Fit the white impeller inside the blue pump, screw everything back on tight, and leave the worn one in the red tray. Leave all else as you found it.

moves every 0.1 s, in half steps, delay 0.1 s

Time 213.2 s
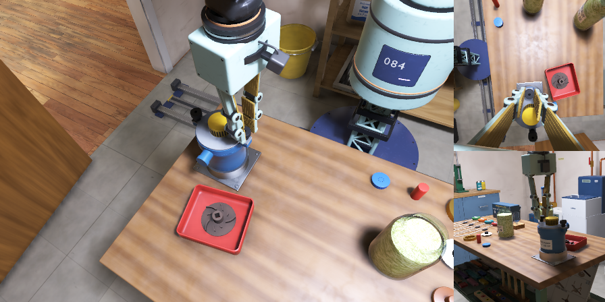C555 R494624348500600500421500439025e546442389

R500502500500582500500
R500500500500582500500
R500500500500582500500
R500500500500584500500
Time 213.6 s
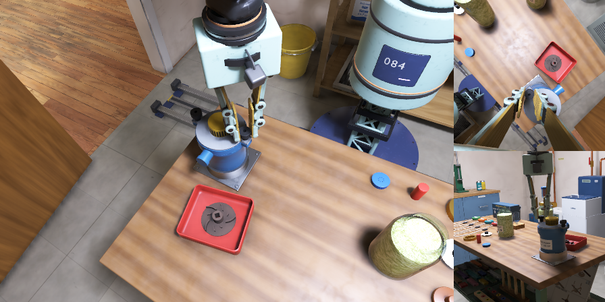C555 R494624348500600500400500495025e546442389

R500500500500582500500
R500500500500582500500
R500500500500574500510
R500500500500542500508
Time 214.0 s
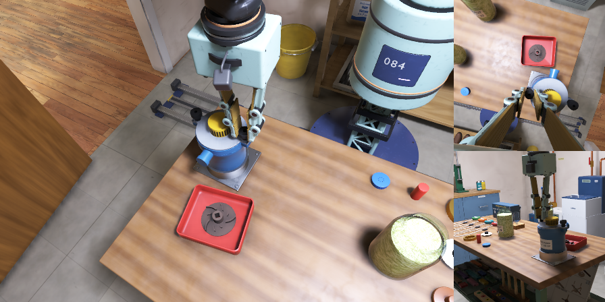C555 R494624348500600500415500553025e546442389

R500500500499514502500
hold
R500500500500488500500
R500500500500458500500
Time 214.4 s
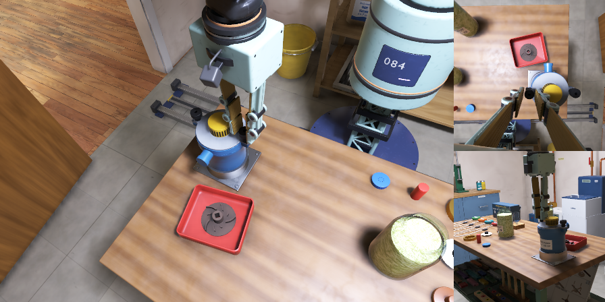C555 R494624348500600500422500563033e546442389

R500500500500430500500
R500500500500418500500
R500500500500416500500
R500500500500416500500
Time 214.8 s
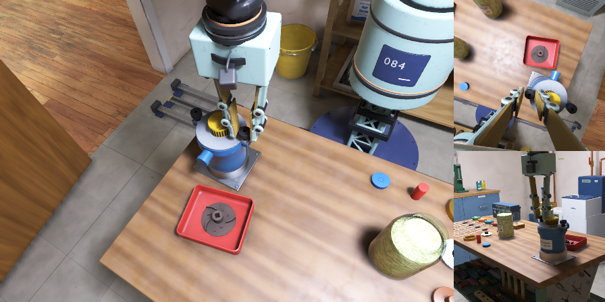C555 R494624348500600500401500517033e546442389

R500500500500418500500
R500500500500418500500
R500500500500418500500
R500500500500418500500
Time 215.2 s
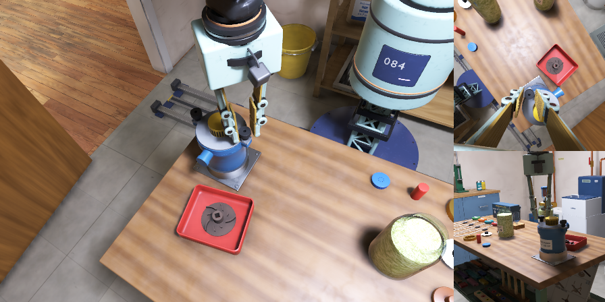C555 R494624348500600500410500457033e546442389

R500500500500418500500
R500500500500416500500
R500500500500418500500
R500500500500418500500
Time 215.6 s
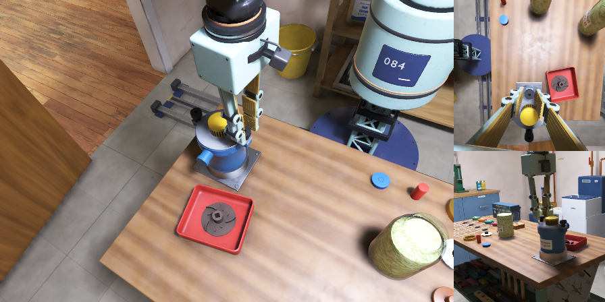C555 R494624348500600500452500412033e546442389

R500500500500418500500
R500500500500418500500
R500500500502416501500
R500500500502416501500
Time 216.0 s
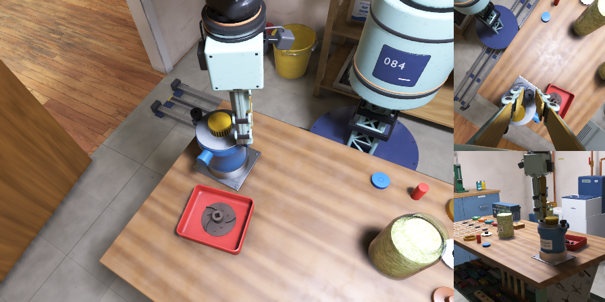C555 R494624348500600500511500401033e546442389

R501500498500418500500
R500500500500418500500
R500500500500418500500
R500500500500418500500
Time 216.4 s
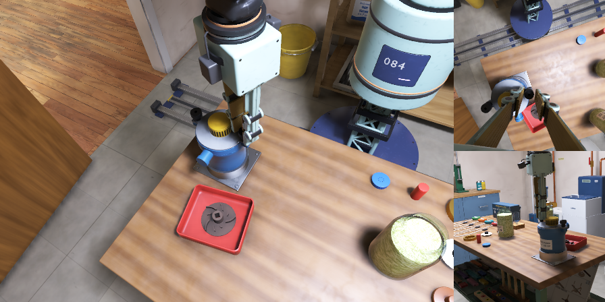C555 R494624348500600500567500426033e546442389

R500500500500418500500
R500500500500418500500
R500500500500418500500
R500502500500416500500
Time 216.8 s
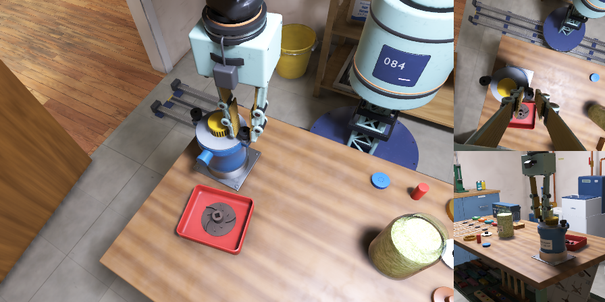C555 R494624348500600500598500478033e546442389

R500500500500418500500
R500500500500418500500
R500500500500418500500
R500500500500418500500
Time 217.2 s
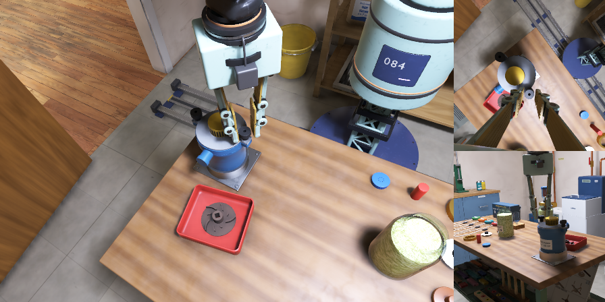C555 R494624348500600500592500539033e546442389

R500500500500418500500
R500500500500418500500
R500500500500416500500
R500500500500416500500
